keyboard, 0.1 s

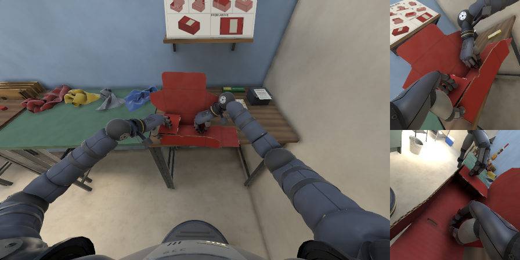R 37 539 467, 0 100 1, -100 0 2, 0, tips 16 39 123, 20 54 124, 5 50 124, -12 49 121, -27 51 109. L -143 467 406, 17 95 28, -56 32 -76, 51, tips 15 -14 124, 21 -79 125, 4 -81 125, -12 -77 122, -27 -78 109. Base. Head 1 49. Camera 1426, 0 75 66, 100 0 0

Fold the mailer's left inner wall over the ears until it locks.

L> f1 k2 e2 j1 x3 little 0 2 0
